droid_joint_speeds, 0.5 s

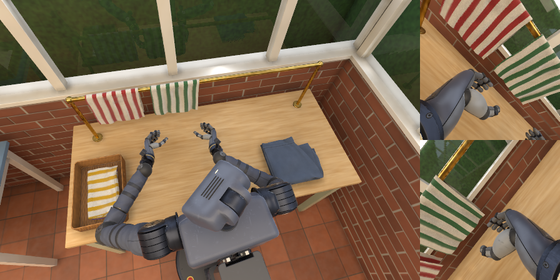R joints 18 24 -45 108 -34 -51 155, 601 -78 166, 75 64 -15, 63 -77 -13, 50, tips 15 14 124, 21 79 125, 4 79 125, -13 80 122, -27 82 109. L joints 26 44 -47 102 -10 -20 150, 617 129 167, 47 -87 -15, -87 -48 12, 50, tips 15 -15 125, 21 -79 125, 4 -79 126, -13 -80 121, -28 -82 109. Torso joints 732. Base. Camera -73 116 1273, 46 -18 -87, -31 -95 3

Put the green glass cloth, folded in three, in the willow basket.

[-0.02, -0.37, 0.43, -0.58, -0.01, 0.65, -0.04, 0.49, 0.000, 0.000, 0.000, 0.000, 0.000, 0.000, 0.000, 0.000, 0.000, 0.000, 0.000, 0.000, 0.000, 0.000, 0.000, 0.28, -0.25, -0.12, -0.66, 0.27, 0.46, -0.03, 0.48, 0.000, 0.000, 0.000, 0.000, 0.000, 0.000, 0.000, 0.000, 0.000, 0.000, 0.000, 0.000, 0.000, 0.000, 0.000, 0.001, 0.000, 0.000, 0.000]
